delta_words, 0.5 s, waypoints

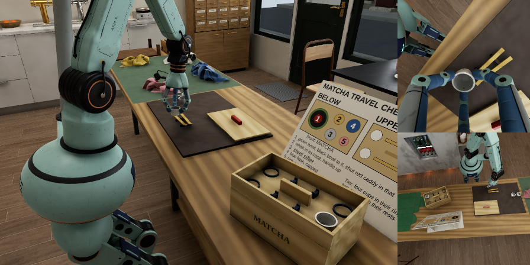R -106 478 1110, -12 99 -9, 80 15 59, 37, tips 0 -27 145, 23 13 145, -23 13 146. Base. Camera 583, -1 47 88, 100 2 0

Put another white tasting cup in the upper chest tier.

R right 76 up 42 near 164 cw 12 close 15t500520491i473485485m528486484 B500500500
